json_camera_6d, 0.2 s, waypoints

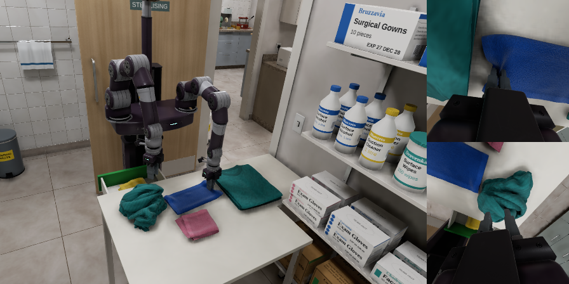R -277 146 1341, -11 86 49, -33 43 -84, 30. L -17 246 1604, -11 87 48, -79 22 -57, 8. Base. Camera 1815, 10 -87 -48
{"right": {"position": [-0.277, 0.146, 1.341], "rotation": [0.938, 0.254, -0.236, -0.329, 0.434, -0.839], "gripper": 0.030}, "left": {"position": [-0.017, 0.246, 1.604], "rotation": [0.605, 0.442, -0.662, -0.789, 0.221, -0.574], "gripper": 0.008}, "base": [0.000, 0.000, 0.000]}

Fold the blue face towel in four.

{"right": {"position": [-0.277, 0.146, 1.341], "rotation": [0.938, 0.254, -0.236, -0.329, 0.434, -0.839], "gripper": 0.030}, "left": {"position": [-0.019, 0.233, 1.594], "rotation": [0.604, 0.451, -0.657, -0.789, 0.224, -0.572], "gripper": 0.005}, "base": [0.000, 0.000, 0.000]}
